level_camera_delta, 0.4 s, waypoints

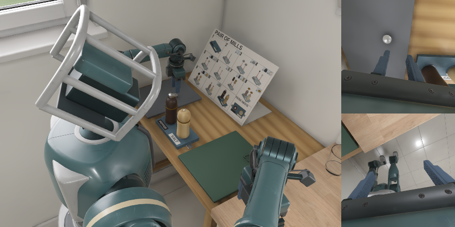R 204 653 394, 0 100 0, 32 0 -95, 110. L 37 876 1189, 0 100 0, 34 0 -94, 38. Base. Camera 977, 1 66 75, 100 -2 0

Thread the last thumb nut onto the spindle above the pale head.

L500536532501415500500 B500500500
